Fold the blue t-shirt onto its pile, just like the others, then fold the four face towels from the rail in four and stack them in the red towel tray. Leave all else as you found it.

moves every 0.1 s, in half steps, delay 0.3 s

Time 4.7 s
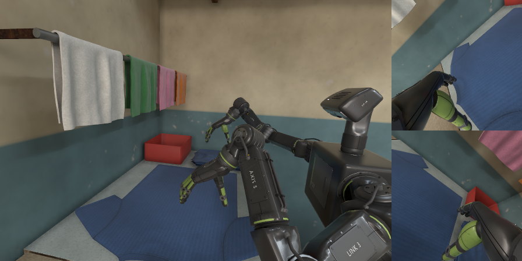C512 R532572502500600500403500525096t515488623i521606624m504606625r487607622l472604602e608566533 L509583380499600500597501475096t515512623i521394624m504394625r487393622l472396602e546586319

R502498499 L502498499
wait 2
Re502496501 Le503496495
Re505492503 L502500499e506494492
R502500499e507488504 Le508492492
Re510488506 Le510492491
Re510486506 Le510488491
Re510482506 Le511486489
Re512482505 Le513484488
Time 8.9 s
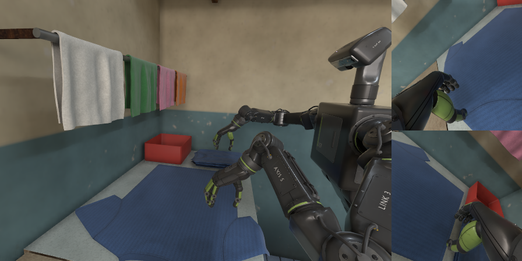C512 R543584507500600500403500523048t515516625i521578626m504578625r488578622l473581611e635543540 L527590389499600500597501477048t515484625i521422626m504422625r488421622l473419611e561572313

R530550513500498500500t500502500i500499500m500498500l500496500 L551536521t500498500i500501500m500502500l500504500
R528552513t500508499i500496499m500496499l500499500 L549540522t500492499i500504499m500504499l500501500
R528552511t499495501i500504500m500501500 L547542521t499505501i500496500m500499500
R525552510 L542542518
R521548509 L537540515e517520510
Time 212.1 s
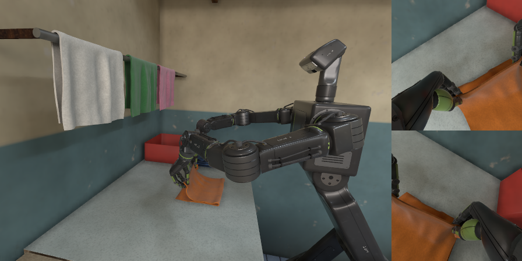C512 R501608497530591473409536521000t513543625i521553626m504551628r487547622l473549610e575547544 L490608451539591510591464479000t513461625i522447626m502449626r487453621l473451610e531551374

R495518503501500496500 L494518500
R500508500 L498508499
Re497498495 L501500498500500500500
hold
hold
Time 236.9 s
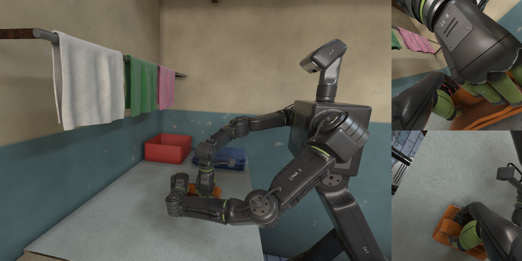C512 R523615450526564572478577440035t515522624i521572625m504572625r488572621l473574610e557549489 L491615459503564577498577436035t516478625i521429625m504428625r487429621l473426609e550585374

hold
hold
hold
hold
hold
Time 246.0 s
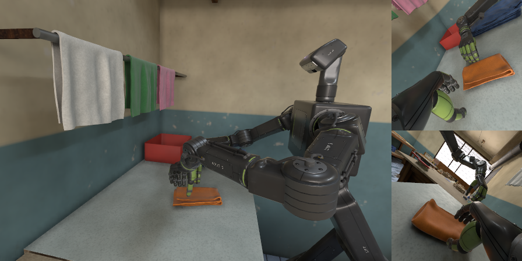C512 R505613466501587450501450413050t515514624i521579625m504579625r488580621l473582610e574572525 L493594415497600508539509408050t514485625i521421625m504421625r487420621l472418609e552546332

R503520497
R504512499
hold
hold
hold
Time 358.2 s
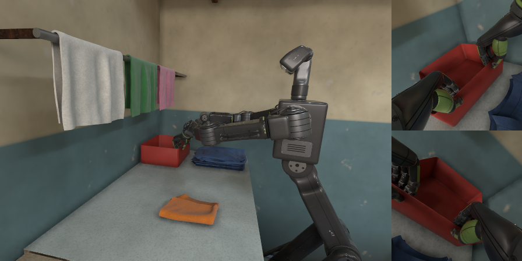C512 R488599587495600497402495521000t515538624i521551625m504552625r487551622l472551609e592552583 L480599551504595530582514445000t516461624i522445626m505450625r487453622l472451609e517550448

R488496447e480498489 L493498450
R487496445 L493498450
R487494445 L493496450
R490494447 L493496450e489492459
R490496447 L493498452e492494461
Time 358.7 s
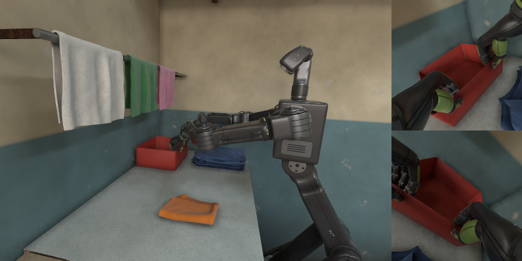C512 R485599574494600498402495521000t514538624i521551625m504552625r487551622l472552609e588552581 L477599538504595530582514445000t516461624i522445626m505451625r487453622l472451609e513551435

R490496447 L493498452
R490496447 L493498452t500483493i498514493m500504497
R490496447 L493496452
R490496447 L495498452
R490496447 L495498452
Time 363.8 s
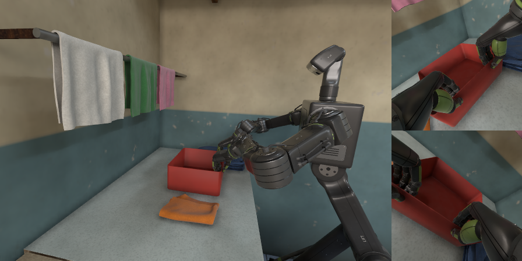C512 R543599509494600498402495520000t515538624i522551625m504552625r487551622l472551609e614561570 L535599474505595530582513445000t516461624i521445625m505451624r487453622l472451609e550552368

hold
hold
hold
Rt503516494i499495498m500498499r501496498 Lt500487495i499510496m500503499
Rt501505499i500498500m500499500r500499499l500499500 Lt500495499i500503499m500501500
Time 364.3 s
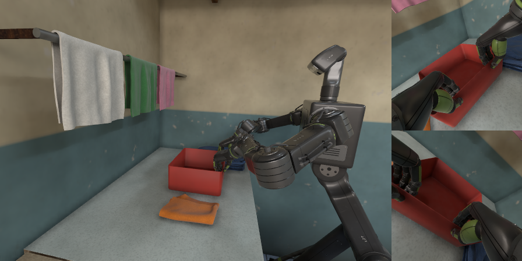C512 R544599509494600498402495520000t515538624i522551625m504552625r487551622l472551609e614561570 L536599473505595530582513445000t516461624i521445625m505451624r487453622l472451609e551552368

Rt500499500i500501500m500501500r500501500l500501500 Lt500501500i500499500m500499500r500499500l500499500
Rt500497500i500503500m500503500r500503500l500502500 Lt500503500i500497500m500497500r500496500l500496500
Rt501496500i501509501m500505500r500504500l500504500 Lt500504500i500495500m500495500r500494500l500495500
Rt501486499i500517500m500515500r500519501l500520500 Lt500515499i500486499m500484500r499482501l500479500
Rt501488500r500516500l500518500 Lt500512500i500488500m500484501r500485500l500482500
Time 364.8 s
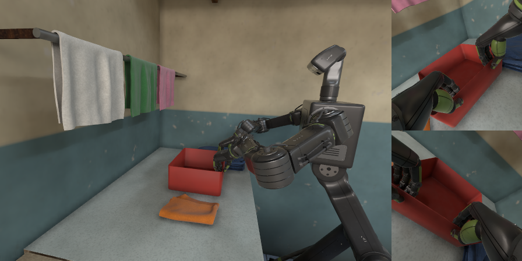C512 R544599509494600497402494520002t514536625i522552625m504553625r487553622l472552609e614561569 L536598474505595530582514444002t515463625i521443625m505449624r487451622l472449609e551552368

Rt500493499m500510500 Lt500508500i500493500r501490499
Rt500499500i499503500 Lr501493499l501495500
Lm499498500r500495500l500498500
hold
hold
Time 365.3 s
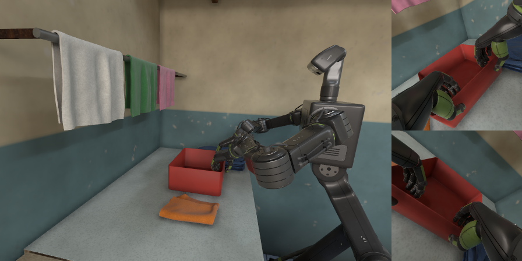C512 R544599509494600498402494521030t515524624i522569625m504568625r487570622l472571609e614561569 L536598474505595530582514444030t515476624i521430625m505432625r488434621l472429609e550552368

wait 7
R502498501
R503500503 L503498503
hold
hold
hold
R502492501 L502494499
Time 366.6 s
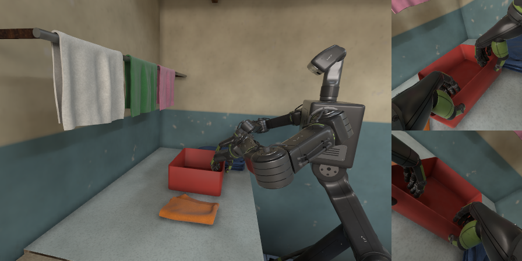C512 R544599509494600498402494521030t515524624i521569626m504569625r487570622l472571609e614561569 L536598474505595530582514444030t515476624i521431625m504431625r488430621l472428609e550552369

R502486501 L502486499
R502478499 L502478501
R504472499 L502472501
R502468499 L502468501
R502466499 L502466499
R502468499 L502468499
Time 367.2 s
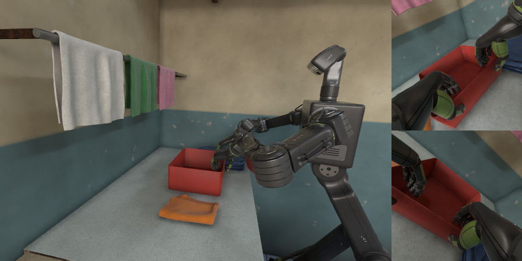C512 R544596509494600498402494521030t515524624i521569626m504569625r487570622l472571609e613559570 L536595474505595530582514444030t515476624i521431625m504431625r488430621l472428609e550550369

R502470499 L502470501
R502476501 L502476501
R502482501 L502482501
hold
hold
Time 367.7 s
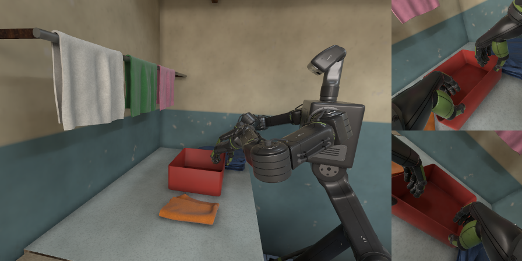C512 R544588509494600498402494521030t515524624i521569626m504569625r487570622l472571609e611556570 L536587474505595530582514444030t515476624i521431625m504431625r488430621l472428609e549547369

hold
B504502504
B514508516
B526516531
B534522541
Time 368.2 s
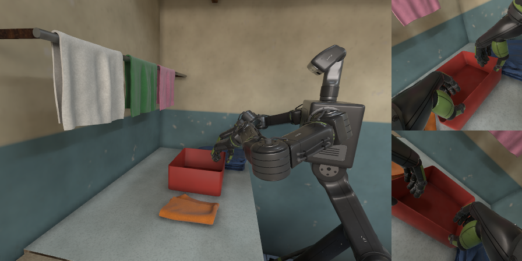C512 R544587509494600498402494521030t515524624i521569626m504569625r487570622l472571609e610556570 L536586474505595530582514444030t515476624i521431625m504431625r488430621l472428609e549547368

B536524542
L495502495500500500500 B531520536
B519512522
L520490505
hold
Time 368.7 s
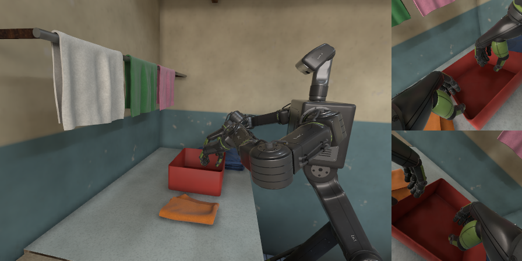C512 R519587492495600497400495508030t515524624i521569626m504569625r487570622l472572609e576556560 L516587456501595531588513455030t515476624i521431625m504431625r487430621l472428609e542547352

hold
hold
hold
hold
hold
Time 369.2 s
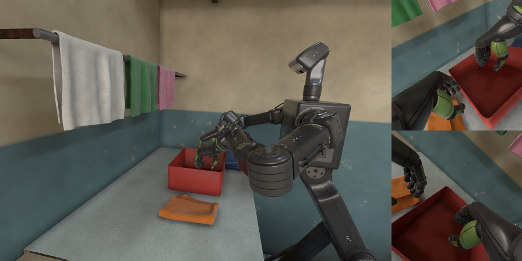C512 R518586490494600497400494506030t515524624i521569626m504569625r487570622l472572609e574556559 L516585454499595530589515457030t515476624i521431625m504431625r487430621l472428609e542547351

hold
hold
hold
R505496495500496500500t500505500i500495500m500496500r500495500l500495500 L493498496498504501500t500497500r500503500l500503500
R508494485500490500500 L483500490496510501500t500489498i500504499m500502499
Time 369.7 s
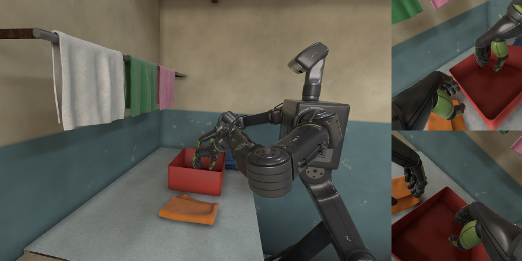C512 R516587489494600497400494506030t515524624i521569626m504569625r487570622l472572609e573556559 L514586453500595531589514457030t515476624i521431625m504431625r487430621l472428609e542547351

R512490476502482499500t500504499i500498499m501500500 L474500482496516501500t500496499i500501500m500501500
R517490471501478498500t501512497i500494498m500498499 L469498477494522502500t501489497i500506499m500503499
R521490463501474498500t500503499i500497499m500499500 L464498474492526502500t500500501i500499500m500500501
R521490461502472499500t500508498i500494499m500497500 L460498475493528504500t500493499i500503500m500502500
R519492462502470499500t501512496i500493498m500496499 L461500477493528504500t499503501i500499500m500500501
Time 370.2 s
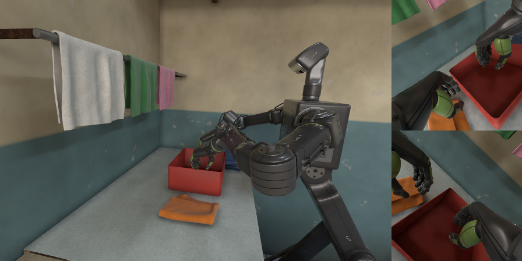C512 R518585485495600497400495496021t515530624i521565625m504566625r487565622l472567609e572555558 L509586450502596528585513449022t515469623i521433625m504432625r488433621l472431609e544544348

R517492462501470498500t501511497 L463500479490528503500t499507501i500500501m500501500
R515494463501472498500t499490503i500506502m500501501 L468502482490528503500
R514496461501472498500 L474500486493528504500
R512498461501472498500 L480502489493528504500
R509496462501472498500 L486500493491530505500
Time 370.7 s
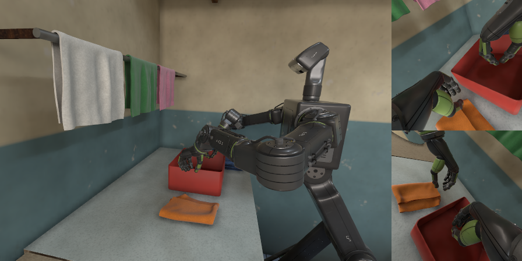C512 R523584475497600498405497469000t517544620i521556623m504562624r487565622l472567609e569554555 L499587443506598519568510428021t515470624i521434625m504433625r488433621l472431609e544540347

R505498464502472499500 L491502498493530504500
R503500464500474500500 L496504501495530503500
R500502461500476500500e484494477 L499506504495528505500e486500516
R499502457500478500500 L500506506497528505500
R498506455500480500500 L502506506497530505500
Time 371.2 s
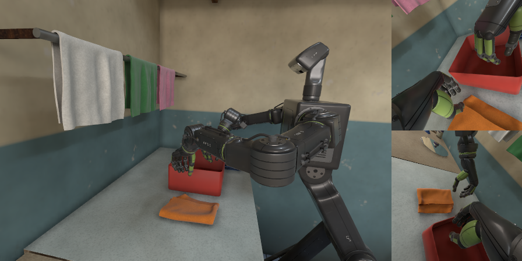C512 R524584464499600500416500445020t515529624i521564625m504564625r487565622l472567609e565553549 L494588440507599510546506411024t515473624i521434626m504434625r488433621l472431609e541541351

R498510453498480501500 L503508505497530505500
R497512451498480501500 L503510510497530505500
R495514452500480500500 L503510510499528502500
R496518453500478500500 L505512509499528502500
R497520457498478501500 L505514509497530505500
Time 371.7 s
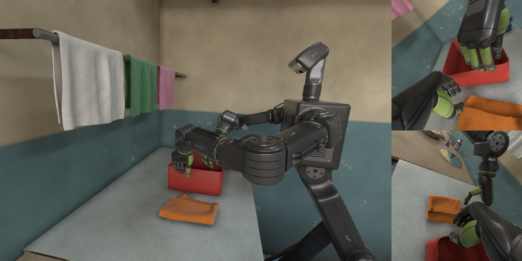C512 R523586451500600500429500429020t515529624i521564625m504564625r487565622l472567609e560553540 L493591441505600505519504402024t515473624i521434626m504434625r488433621l472431609e537542355

R496520462498480501500 L505514511497530505500
R497522466498480501500 L503516512497528505500
R497524474501478502500 L505518509497528503500
R499526480501480502500 L505520509497528503500
R501528487498484501500 L504522507499524504500e488506524
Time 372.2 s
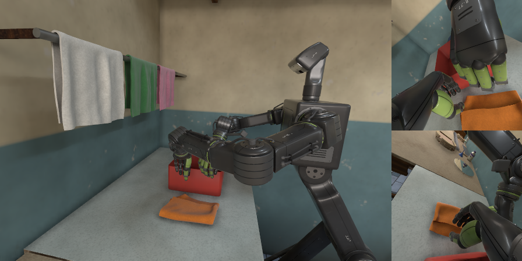C512 R521592439500600500445500417020t515529624i521564625m504564625r487565622l472567609e557556531 L493595444502600502491502400024t515473624i521434626m504434625r488433621l472431609e534546362

R503532495498486501500 L506524507499520502500
R502540501 L503532505
R503548505500498500500 L503542505
R505554509e511522503 L503546505
R505552509e511520503 L503544505501500502500
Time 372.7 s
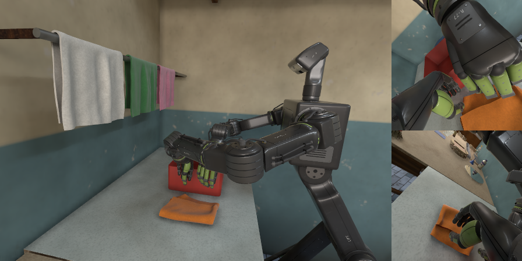C512 R521600435500600500459500409020t515529624i521564625m504564625r487565622l472567609e557560528 L494602445500600500469500405024t515473624i521434626m504434625r488433621l472431609e531548367

R505542509 L503534503
R504530507 L505524503
R503514505 L504512501
hold
hold
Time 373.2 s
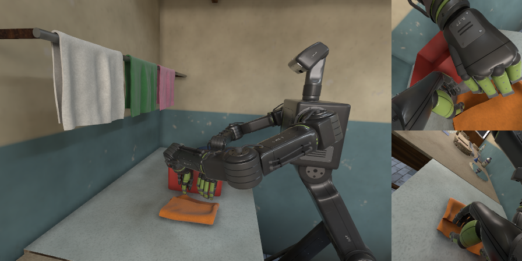C512 R521614436500600500459500409020t515529624i521564625m504564625r487565622l472567609e560566529 L494614446500600500469500405024t515473624i521434626m504434625r488433621l472431609e532553369

hold
hold
L501496502
hold
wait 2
R502502499 L503500503t501497500i500502500r500502500l500502500
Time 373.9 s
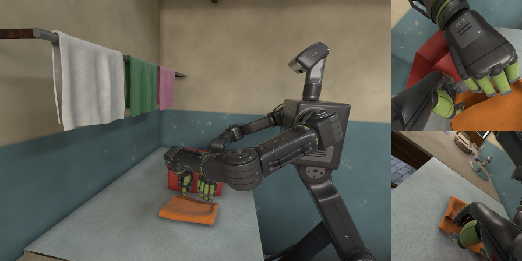C512 R521615437500600500459500409020t515529624i521564625m504564625r487565622l472567609e561566529 L494615446500600500469500405024t515473624i521434626m504434625r488433621l472431609e532554369

R502506499 L503504505t501492499i500505499m500502500
R504508499 L503508505t500497500i500503500m500501500
R504510499 L506512507t500493498i500504499m500503499
R502512499 L506512507t500503500i500498500m500501500
R502512499 L504512507t500504501
R502508499 L503510505
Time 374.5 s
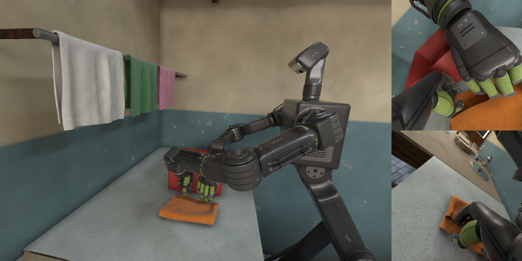C512 R521617436500600500459500409020t515529624i521564625m504564625r487565622l472567609e561567528 L494617447500600500469500405015t515467624i521438625m504435625r488435621l472433609e532555370

R502504501 L505506505
R502502501
hold
hold
hold
